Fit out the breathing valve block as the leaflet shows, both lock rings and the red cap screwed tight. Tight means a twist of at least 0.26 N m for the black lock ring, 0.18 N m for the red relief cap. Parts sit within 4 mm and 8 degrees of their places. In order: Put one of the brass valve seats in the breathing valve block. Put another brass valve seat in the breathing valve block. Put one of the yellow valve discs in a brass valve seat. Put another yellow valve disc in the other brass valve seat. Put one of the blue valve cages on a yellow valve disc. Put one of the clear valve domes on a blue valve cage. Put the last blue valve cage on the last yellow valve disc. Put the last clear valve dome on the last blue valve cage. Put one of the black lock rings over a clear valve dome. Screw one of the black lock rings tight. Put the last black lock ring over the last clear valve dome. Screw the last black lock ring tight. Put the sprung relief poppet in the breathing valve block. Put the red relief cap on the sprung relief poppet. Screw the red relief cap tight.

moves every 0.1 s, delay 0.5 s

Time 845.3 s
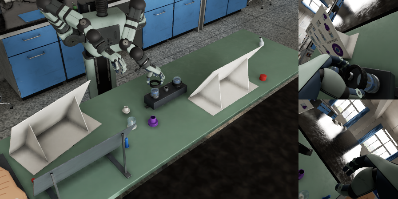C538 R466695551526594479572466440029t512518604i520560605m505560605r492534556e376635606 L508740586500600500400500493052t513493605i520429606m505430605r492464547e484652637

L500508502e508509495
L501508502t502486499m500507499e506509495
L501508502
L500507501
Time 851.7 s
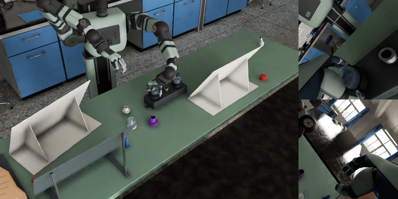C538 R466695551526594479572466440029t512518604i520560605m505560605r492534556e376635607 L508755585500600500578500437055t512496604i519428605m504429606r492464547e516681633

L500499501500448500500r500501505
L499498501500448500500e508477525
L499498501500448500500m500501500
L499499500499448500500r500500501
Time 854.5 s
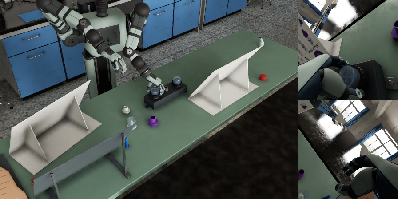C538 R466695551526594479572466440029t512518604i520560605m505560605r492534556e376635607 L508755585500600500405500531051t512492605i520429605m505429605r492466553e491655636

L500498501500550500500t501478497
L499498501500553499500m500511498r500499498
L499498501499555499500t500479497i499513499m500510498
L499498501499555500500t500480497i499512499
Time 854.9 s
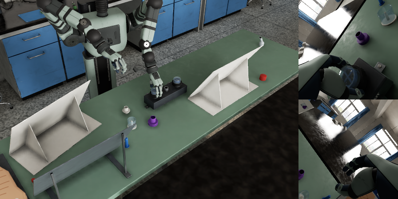C538 R466695551526594479573466440029t512518604i520560605m505560605r492534556e376635607 L508755585500600500457500590051t513492605i520429606m505430605r492466550e508649647

L500498501500555500500r499499499
L500498501500555500500
L500499502500555499500
L500499502500554499500
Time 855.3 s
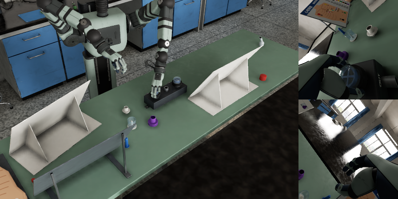C538 R466695551526594479573466440029t512518604i520560605m505560605r492534556e376635607 L508755585500600501532499595051t514492605i520429605m505430605r492466548e524654654

L500499502500554500500
L500499503500555500500
L500499503500545499500
L500499502500524499500
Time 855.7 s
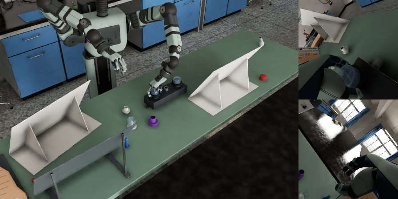C538 R466695551526594479572466440029t512518604i520560605m505560605r492534556e376635607 L508755585500600500592500540051t514492605i520428605m505429605r491464547e525664648

hold
hold
hold
L500499502500500500500
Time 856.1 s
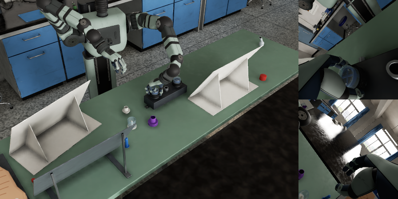C538 R466695550526594479572466440029t512518604i520560605m505560605r492534556e376635607 L508755585499600500591500458051t512492604i519428605m505429605r491464547e519678636

hold
hold
hold
L501499502500497499500t502485499i500509500m501508499
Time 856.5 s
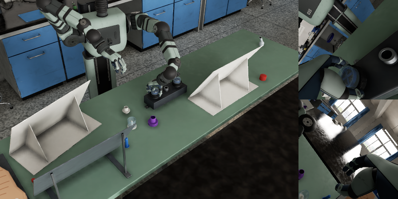C538 R466695551526594479572466440029t512518604i520560605m505560605r492534556e376635607 L508755585500600500580500440051t512492604i519428605m505429605r491464547e517682633

L501499502501496499500t500496500i500503500m500502500
Lt500501500i500499500m499500500
L500499501500496500500m499500500
L500499501500487500500t501501500i500499500m500499500
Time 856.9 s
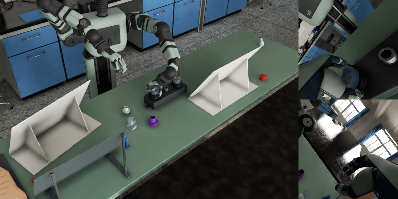C538 R466695551526594479572466440029t512518604i520560605m505560605r492534556e376635607 L508755585499600500579500439051t512492604i519428605m505429605r491464547e517682633

L500499501500475500500t501501500
L500499501500462500500t501503500i500497500m500497500
L499498501500453500500t501506500i500495500m501496500r500501503
L499498501500449501500t501504500i500495500r500501504
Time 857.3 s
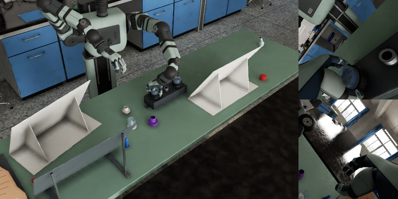C538 R466695551526594479572466440029t512518604i520560605m505560605r492534556e376635607 L508755585500600500581500441054t511493604i520427605m504427606r491464547e517682633

L499499501500448501500i500499500m501499499r500501504
L499499501500448500500i500502500r501501505
L500499501500449500500m500501500
L500499500499449500500r500501503e502481518
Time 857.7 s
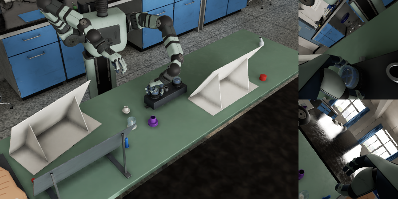C538 R466695551526594479573466440029t512518604i520560605m505560605r492534556e376635607 L508755585500600500599500483059t512495604i520424605m504424606r491464547e521676638

L499499500499449500500r500500502
L499499501500449501500
L499499500500449501500
L499499500500450500500
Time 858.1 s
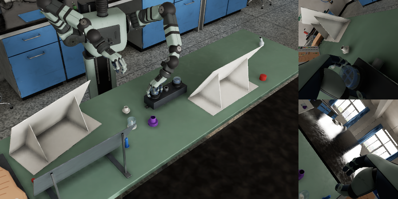C538 R466695551526594479573466440029t512518604i520560605m505560605r492534556e376635607 L508755585500600501574499567063t512498604i520423605m505423605r492466554e524659650

L498499500500450500500
L498499500500450500500
L499500500500450500500
L499500500500450500500
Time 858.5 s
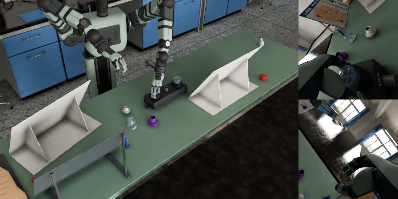C538 R466695551526594478573466440029t512518604i520560605m505560605r492534556e376635607 L508755585499600501515499599063t512498604i520423605m505423605r492466555e522653654

L499500500500448500500
L500501500500447500500e475526475
L499501501501449501500t500499500i500501500m500501500e487533476
L499501502501464501500t500495500i500505500m500504500
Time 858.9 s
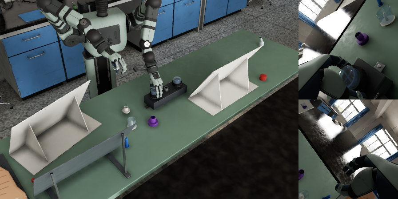C538 R466695551526594479572466440029t512518604i520560605m505560605r492534556e376635607 L508755585499600500442499581063t512498604i520423605m505423605r492466555e505649646

L500501502500484500500i500505500m500505500
Lt500495500i500505500m500505500
L500499502t500499500i500505500m500505500
L500499502500505500500t500498500i500501500m500501500
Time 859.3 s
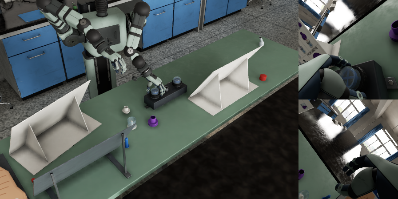C538 R466695551526594479572466440029t512518604i520560605m505560605r492534556e376635607 L509755585500600499401501517063t512498604i520423605m505423605r492466555e490656635

L500499501500511500500t500488500i499505500m500505499r500500499
L500499500500527500500t501478498i499510500m500509498r500500497
L500499500500544500500t501474496i499513499m500512497
L500499501499553500500r500500498
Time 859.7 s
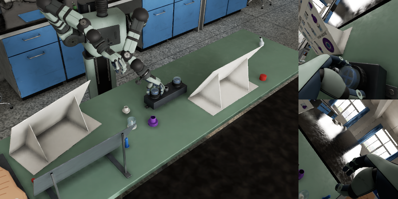C538 R466695551526594479572466440029t512518604i520560605m505560605r492534556e376635607 L508755585500600499400500493055t513495604i520428605m505428606r492466555e488662631

L500499501499554500500t501475496i499513499m500513498r500500498
L500498501499552500500t501475496r500500498
L500498501499550499500r500500498
L500498501499549499500
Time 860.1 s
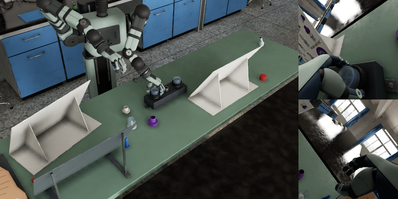C538 R466695550526594479572466440029t512518604i520560605m505560605r492534556e376635607 L508755585500600500403500524052t513493605i520429606m505429605r492466553e490658633

L501498500500550499500r500500498e546510525
L501498500500551499500
L501498500499553500500
L501498500499554500500r500499498
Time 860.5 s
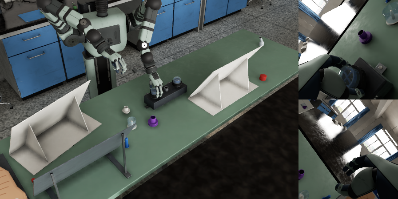C538 R466695551526594479573466440029t512518604i520560605m505560605r492534556e376635607 L508755585499600500450499586051t513492605i520429606m505429605r492466551e504650644

L500498500500555499500
L500498500500555499500
L500499501500555500500
L501499501500554500500t499476496m501512497r500499499
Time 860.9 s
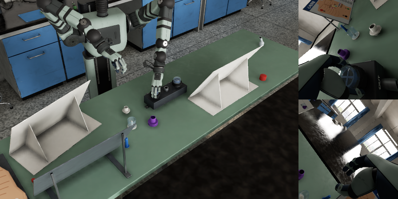C538 R466695551526594478573466440029t512518604i520560605m505560605r492534556e376635607 L508756585500600501524499597051t513492605i520429606m505429606r492466549e523653654

L501499501500554499500
L500499501500555499500
L500499502500555499500t499478496
L501499502501544499500
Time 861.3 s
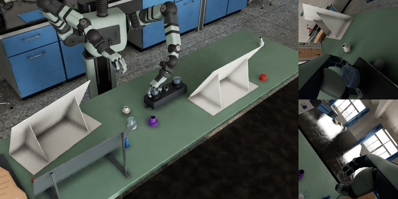C538 R466695551526594478572466440029t512518604i520560605m505560605r492534556e376635607 L508755585500600500593500538051t514492605i520429606m505429606r492465547e526664648

L501499502501523499500
Lt494479497
Lt491479497m501511498
Li501513499
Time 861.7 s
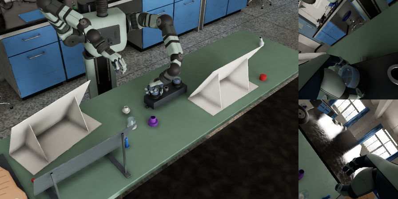C538 R466695551526594478572466440029t512518604i520560605m505560605r492534556e376635607 L508755585499600499594500467051t514492605i520429606m505428606r492464546e521675638

L501499502501497499500t492471494i500518498m501515497r500500501
L501499502501489499500t493466491i500520497m501518496
L501499502501483500500t493465491
L500499501501481500500i499520497m501519495
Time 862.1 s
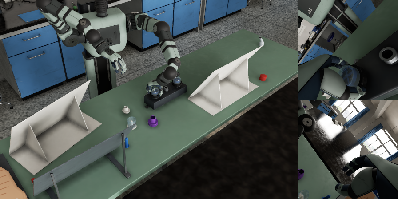C538 R466695550526594479572466440029t512518604i520560605m505560605r492534556e376635607 L508755584499600499580500441051t518492605i519428606m504429605r492464546e517682633

L500498500501482499500t499466491
L500498500500482499500
L499498499500484500500t506466491i497518497m499521495
L499498499500487500500t509466492m498521495
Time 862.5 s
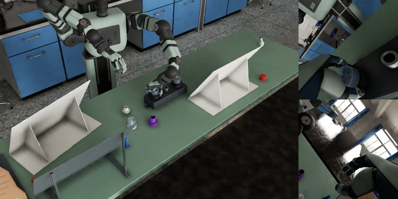C538 R466695551526594479572466440029t512518604i520560605m505560605r492534556e376635607 L508755585500600500587500451050t513491605i520429605m505428606r492464547e518680634

L500498498500490499500t513466492
hold
Lt517468493i494516498m497520495
Lt518469493m497519495
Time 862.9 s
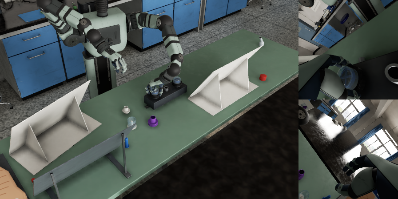C538 R466695551526594478573466440029t512518604i520560605m505560605r492534556e376635607 L508755586500600500597500475049t503490604i523431605m507427605r492464547e521675638

hold
L500498498501496499500t516469493
L500498500501493499500t511466491i496519497m499520495
L500498501500491500500t506465490
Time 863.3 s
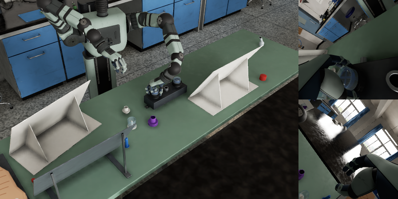C538 R466695551526594478573466440029t512518604i520560605m505560605r492534556e376635607 L508756586499600500599501484049t502490604i524431605m508428605r492464548e522673639

L501499502501491500500t501465491i498520497m500518496
L501498502501492500500t499465491
hold
hold
